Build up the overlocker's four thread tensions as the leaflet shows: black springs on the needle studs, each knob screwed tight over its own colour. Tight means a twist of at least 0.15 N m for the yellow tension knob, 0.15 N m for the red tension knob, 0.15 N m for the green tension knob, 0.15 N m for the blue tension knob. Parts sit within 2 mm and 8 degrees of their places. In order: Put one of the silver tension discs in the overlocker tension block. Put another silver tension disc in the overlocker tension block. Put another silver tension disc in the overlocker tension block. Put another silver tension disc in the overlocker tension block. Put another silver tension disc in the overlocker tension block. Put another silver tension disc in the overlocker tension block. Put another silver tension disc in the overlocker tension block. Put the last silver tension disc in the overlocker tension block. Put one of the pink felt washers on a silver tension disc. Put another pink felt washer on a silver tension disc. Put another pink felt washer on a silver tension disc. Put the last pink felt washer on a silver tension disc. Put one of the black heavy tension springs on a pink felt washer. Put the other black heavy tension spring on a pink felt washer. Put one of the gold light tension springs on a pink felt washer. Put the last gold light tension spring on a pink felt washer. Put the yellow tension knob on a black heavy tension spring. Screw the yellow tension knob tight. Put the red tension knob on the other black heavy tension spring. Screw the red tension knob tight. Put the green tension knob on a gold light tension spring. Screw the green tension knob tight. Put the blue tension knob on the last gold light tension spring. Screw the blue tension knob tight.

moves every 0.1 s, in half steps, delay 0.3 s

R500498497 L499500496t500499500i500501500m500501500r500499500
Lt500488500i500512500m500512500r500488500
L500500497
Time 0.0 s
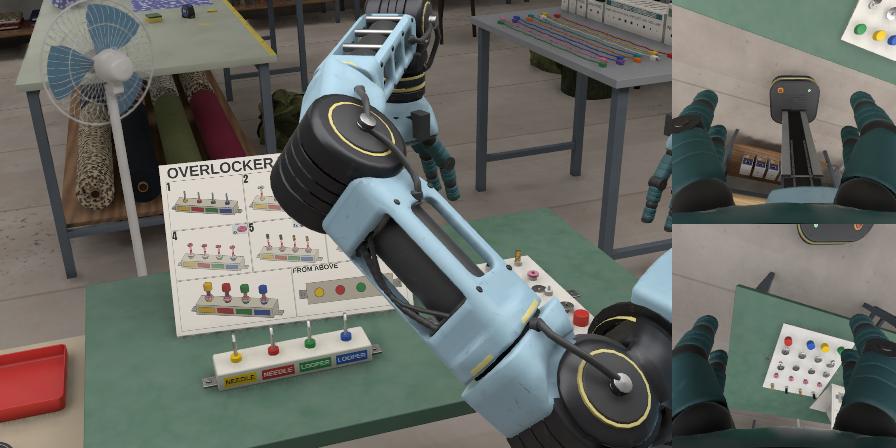C525 R618626515500600500416500446112t519434631i519566631m481566631r481434631e687571482 L516607487500600500584500554112t519566631i519434631m481434631r481566631e498566414

Lt500489500i500511500m500511500r500489500
Lt500489500i500511500m500511500r500489500
Lt500489500i500511500m500511500r500489500
Lt500489500i500511500m500511500r500489500
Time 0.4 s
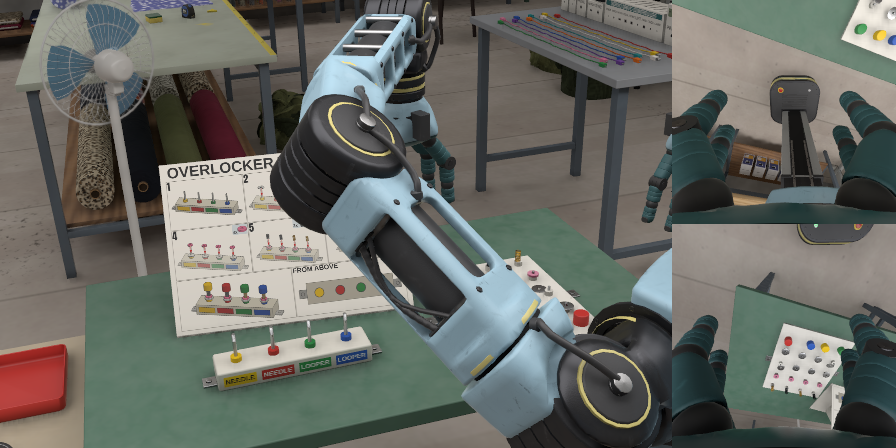C525 R618626515500600500416500446112t519434631i519566631m481566631r481434631e687571482 L516607487500600500584500554091t519553631i519446631m481446631r481554631e498566414

L499500496t500489500i500511500m500511500r500489500
Lt500489500i500511500m500511500r500489500
Lt500489500i500511500m500511500r500489500
Lt500488500i500511500m500511500r500489500
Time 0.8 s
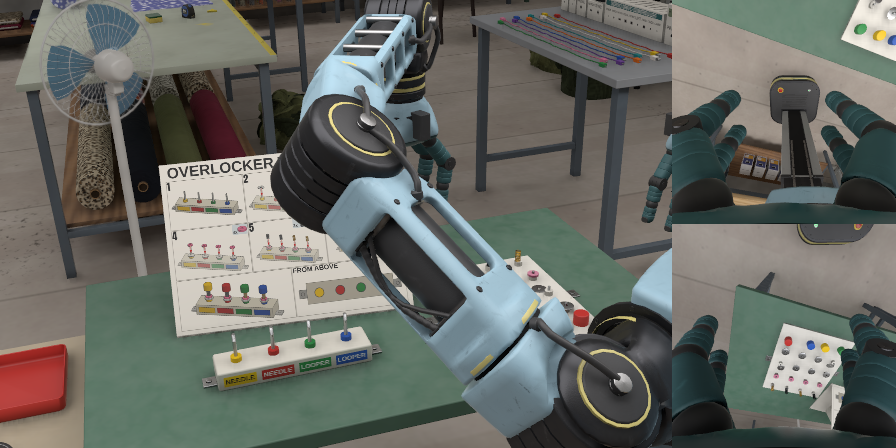C525 R618626515500600500416500446112t519434631i519566631m481566631r481434631e687571482 L516607487500600500584500554068t519541631i519457631m481457631r481543631e498566414

Lt500493500i500512500m500512500r500488500
Lt500494500i500505500m500505500r500495500 B503497495
Li500506499m500506499r500494499 B508492484
Lt500495498i500506498m500506498r500494498 B515485470
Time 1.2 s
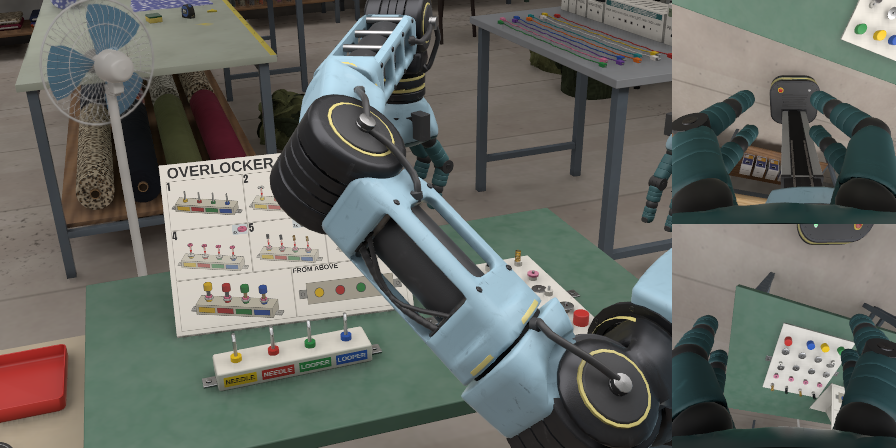C525 R618626515500600500416500446112t519434631i519566631m481566631r481434631e687571482 L516607487500600500584500554042t519528632i519470632m481470632r481530632e498566414

Lt500499500i500503500m500503500r500497500 B521479456
Lt500496499i500505499m500505499r500495499 B526472445
Lt500501501i500500501m500500501r500500501 B530467436
Lt500501500 B534464430
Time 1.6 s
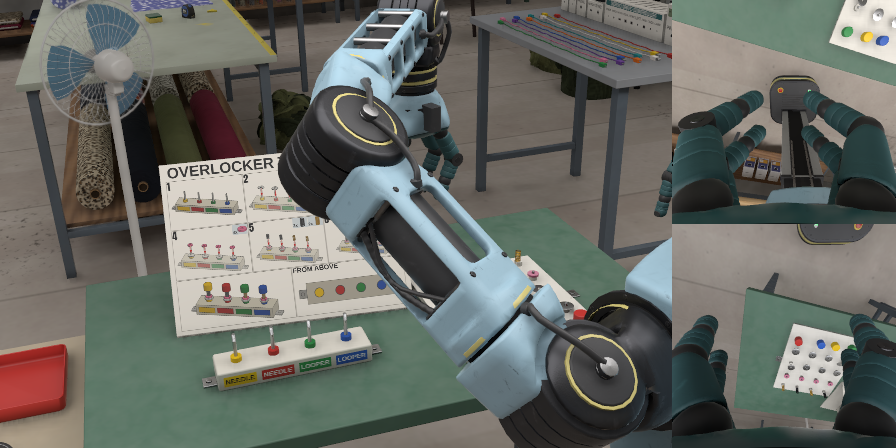C525 R632626522500600500411500455112t519434631i519566631m481566631r481434631e695571483 L527607505500600500589500545031t519523631i519476631m481476631r481524631e502566430

B535462425
B535461424
B535462426
B533464430
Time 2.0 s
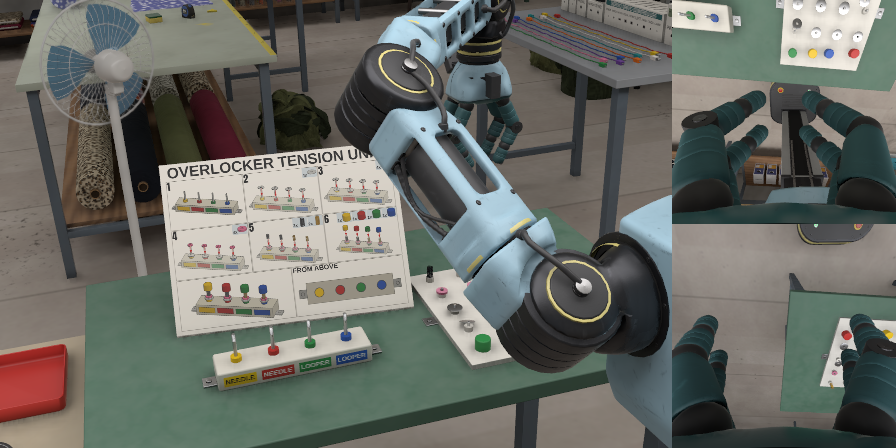C525 R664626534500600500403500475112t519434631i519566631m481566631r481434631e717571482 L558607539500600500597500525032t519524631i519476631m481476631r481524631e516566469

B530468436
B526473446
B521479457
B515485470
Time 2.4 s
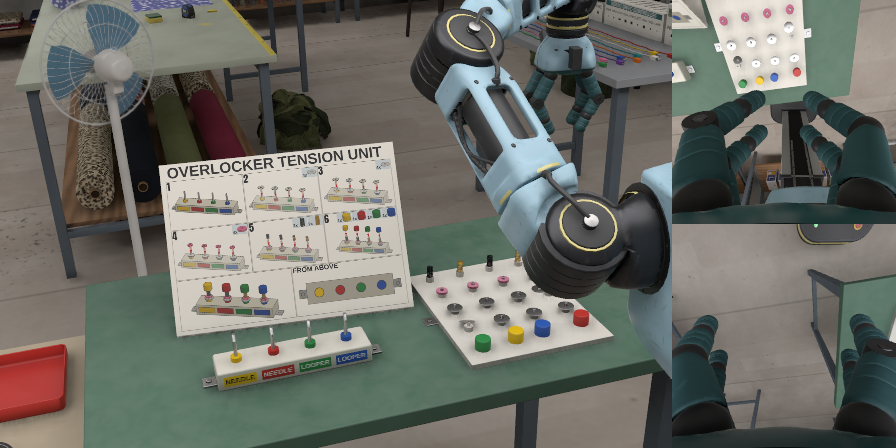C525 R693626538500600500400500492112t519434631i519566631m481566631r481434631e738571475 L590607562500600499600500508032t519524631i519476631m481476631r481524631e539566506

B508492484
hold
hold
R495498496
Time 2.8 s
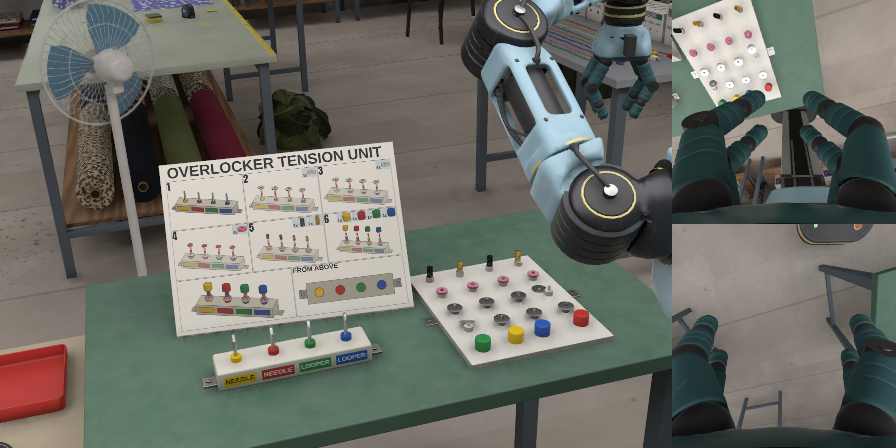C525 R709626538500600500400500502112t519434631i519566631m481566631r481434631e747571471 L609607572499600500600501498032t519524631i519476631m481476631r481524631e552566520

hold
hold
hold
hold
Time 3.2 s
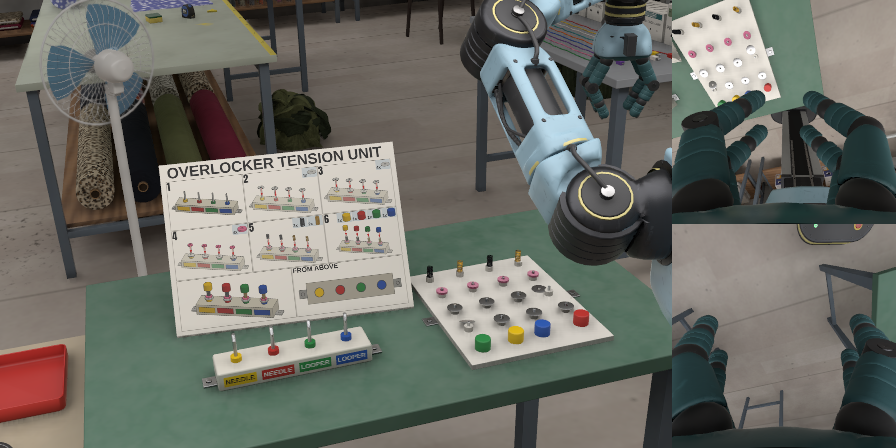C525 R708626537500600500400500502112t519434631i519566631m481566631r481434631e747571472 L607607571500600500600500498032t519524631i519476631m481476631r481524631e552566521

hold
hold
L496502498500498500500
L497512500498490501500
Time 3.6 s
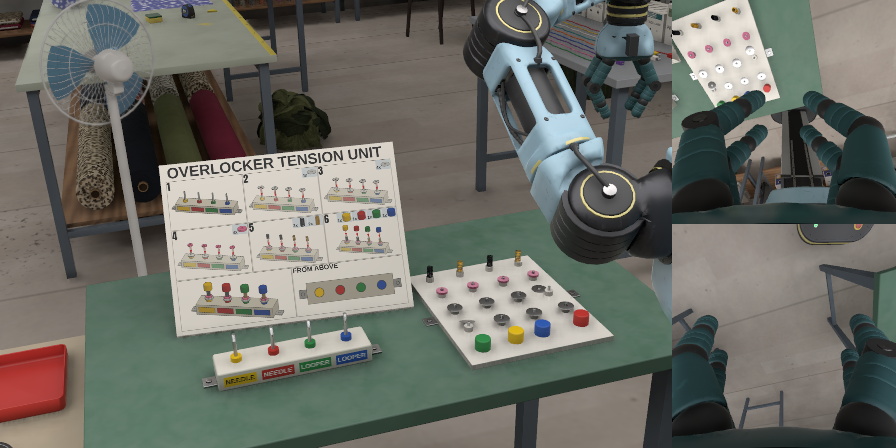C525 R708626537500600500400500502112t519434631i519566631m481566631r481434631e747571472 L608607571500600500600500498032t519524631i519476631m481476631r481524631e552566521

L497524500498480501500e496518512
L496536501497466502500e493530517
L493550500496454501500e486540522
L490562500496442501500e483548524
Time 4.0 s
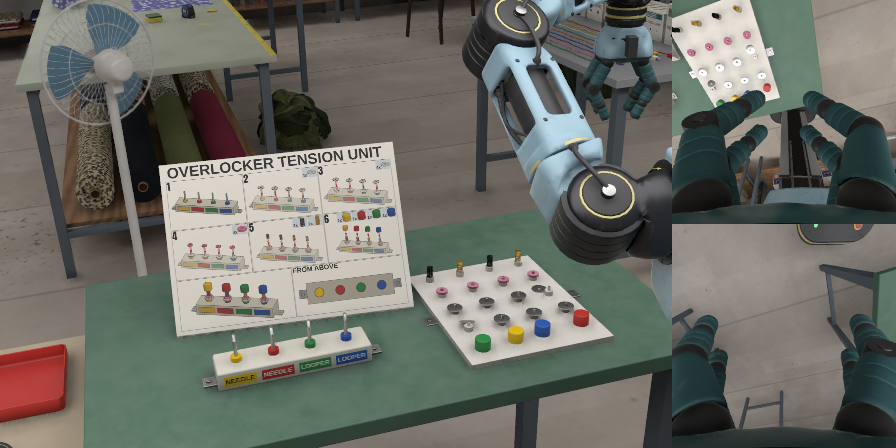C525 R708626538500600500400500502112t519434631i519566631m481566631r481434631e747571472 L608609572499600499600501506032t519524631i519476631m481476631r481524631e552567521

L489572498495430503500e481558525
L488580496496420505500e479566527
L487588495496410505500e476574524
L485594493496402505500e473582521
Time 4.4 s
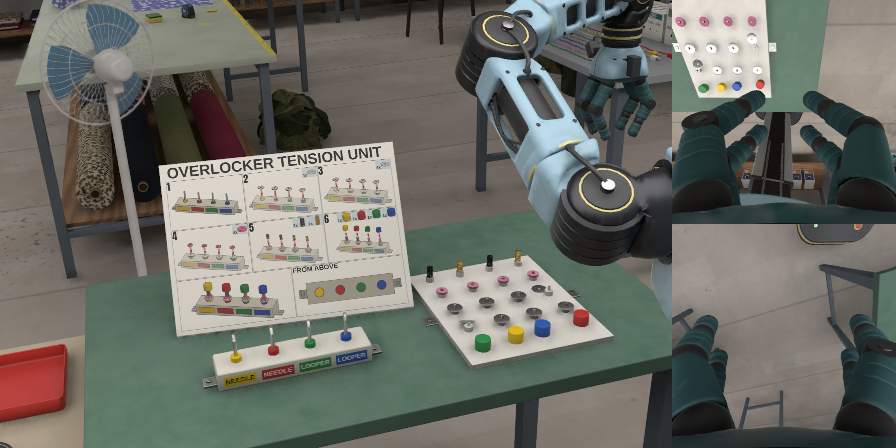C525 R708626538500600500400500502112t519434631i519566631m481566631r481434631e747571472 L606621572499600496591503541032t519524631i519476631m481476631r481524631e549575525

L482598491499392506500e473588517
L480598489499386506500e471594511
L478598486500382507500e472596505
L477596484500378507500e468594496
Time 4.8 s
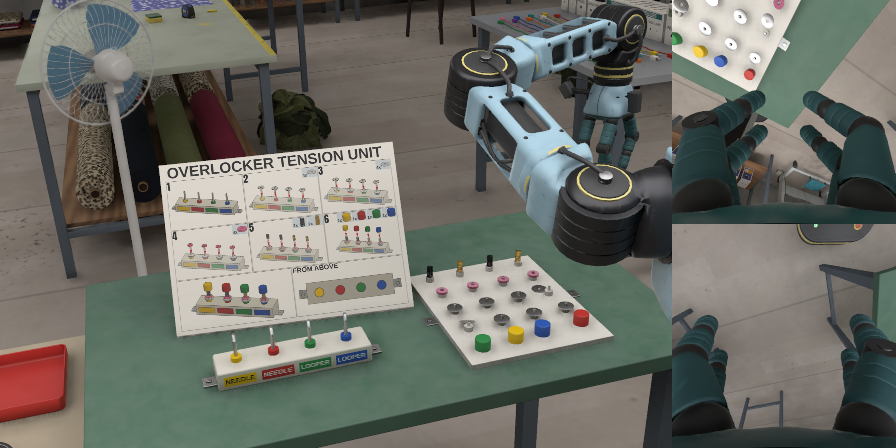C525 R708626538500600500400500502112t519434631i519566631m481566631r481434631e747571472 L604638571499600493550507586032t519524631i519476631m481476631r481524631e544589529

L476592483502376506500e469590487
L475586481503376505500e467584481
L472580481503380505500e468582476
L469574480503384505500e472574473
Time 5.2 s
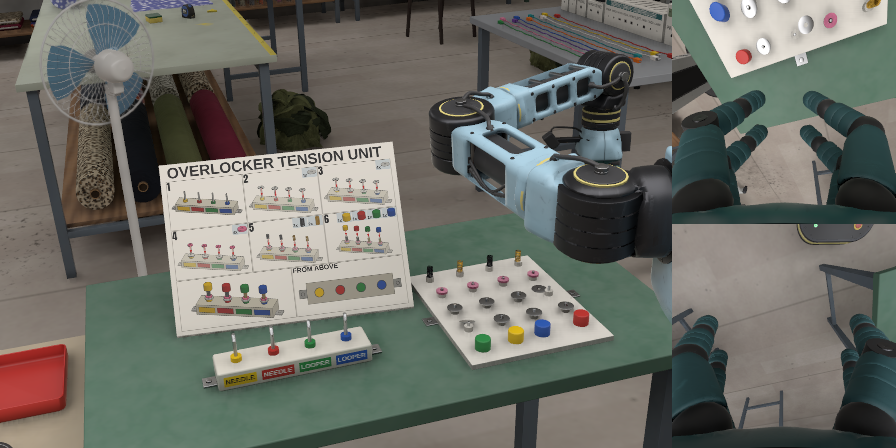C525 R708626538500600500400500502112t519434631i519566631m481566631r481434631e748571472 L601653569500600493488507599032t519524631i519476631m481476631r481524631e538605529

L469566480503390505500e475568471
L469560480503398505500e477560470
L472550481505408504500e479550470
L474542484504420502500e483542473
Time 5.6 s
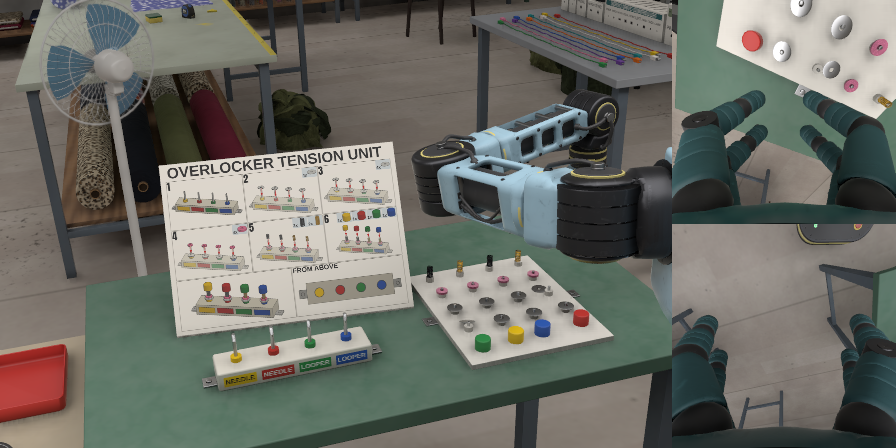C525 R708626538500600500400500502112t519434631i519566631m481566631r481434631e747571472 L596666566501600496425504566032t519524631i519476631m481476631r481524631e533619524

L478534486504434502500e487532478
L482526488503450500500e490524482
L487518492501464502500e494518487
L491508494501480502500
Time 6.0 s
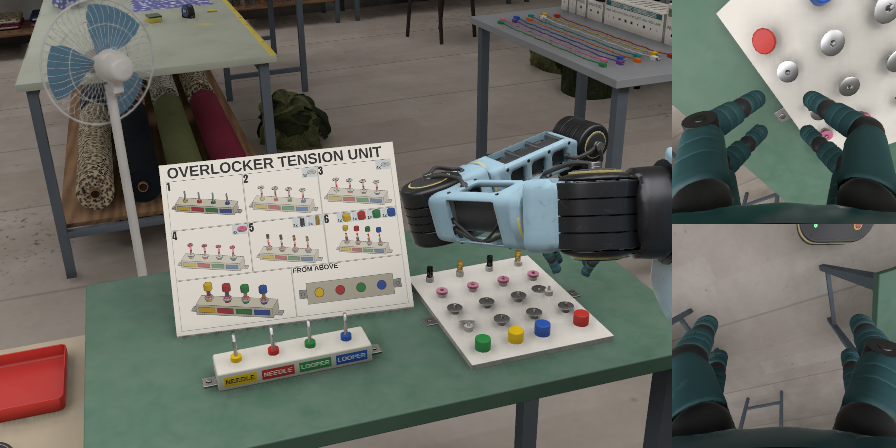C525 R708626538500600500400500502112t519434631i519566631m481566631r481434631e747571472 L591675563501600499402501521032t519524631i519476631m481476631r481524631e529627519

hold
hold
hold
hold
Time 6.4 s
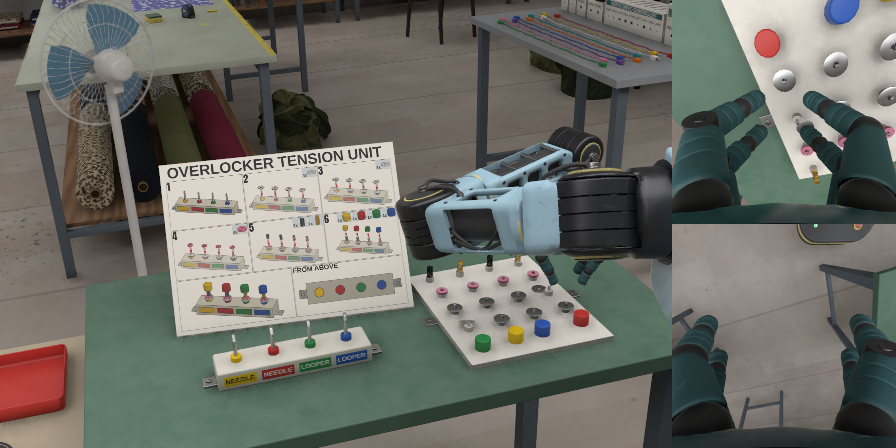C525 R708626538500600500400500502112t519434631i519566631m481566631r481434631e747571472 L589677563500600500400500504032t519524631i519476631m481476631r481524631e528629517

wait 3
L499510496
L499522496
L499538498
L499546498
L499546498
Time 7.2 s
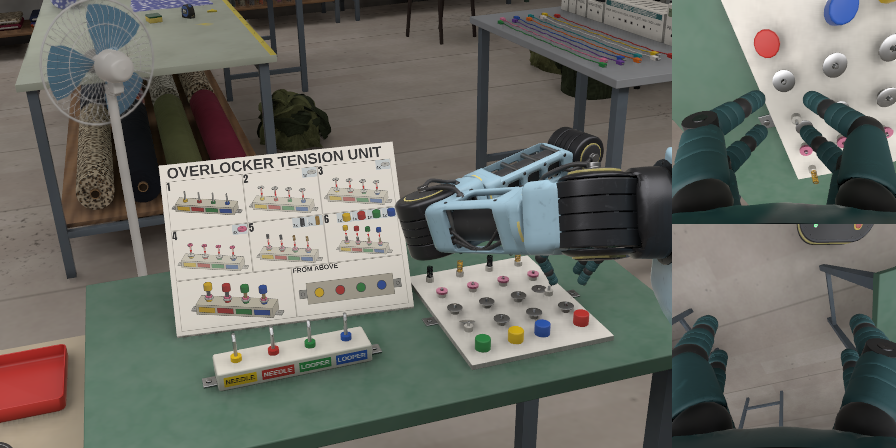C525 R708626538500600500400500502112t519434631i519566631m481566631r481434631e747571472 L590678562500600500400500504032t519524631i519476631m481476631r481524631e528629517

L499542498502498499500t500495501i500506500m500506500r500494500
L499530498t500495501
L500520497t500495500i500506500m500506500r500494500
L500510497t500493500i500506500m500506500r500494500
